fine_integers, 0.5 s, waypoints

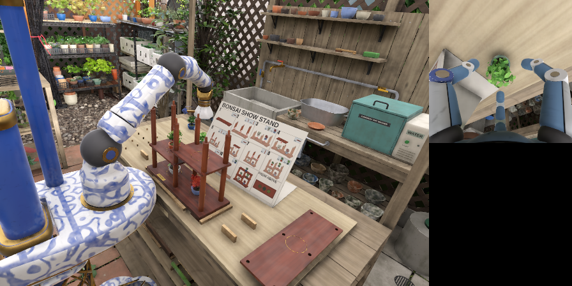R 594 197 96, 1 -1 -100, 92 39 0, 83, tips 0 -50 146, 43 25 147, -43 25 147. Base. Camera -127 -695 640, 60 66 -46, 77 -64 8
59359,19681,9609,17272,26080,-88,8339,0,-4983,14630,4290,2456,14679,-4330,2463,14662,0,0,0

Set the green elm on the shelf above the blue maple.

59353,19692,4511,17268,26072,-67,5059,0,-3157,14637,2731,1600,14685,-2794,1610,14667,-16,23,2
